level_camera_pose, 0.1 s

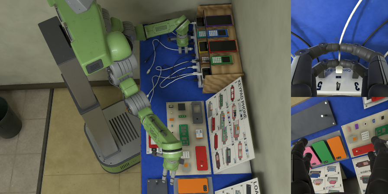R 26 1521 428, 0 100 0, 29 0 96, 126, tips 18 -74 147, 18 74 147, -18 74 147, -18 -74 147. L 123 1701 1208, 7 100 0, -2 0 100, 0, tips 18 7 131, 18 -7 131, -18 -8 131, -18 8 131. Base. Camera 2527, -6 88 46, 100 6 0
R506880357500600500529500596126t500500500i500500500m500500500r500500500 L531925552507600500498500600000t500500500i500500500m500500500r500500500 B500500500

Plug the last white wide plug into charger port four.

L533925552507600500498500600000t500496497i500506496m500505497r500495497
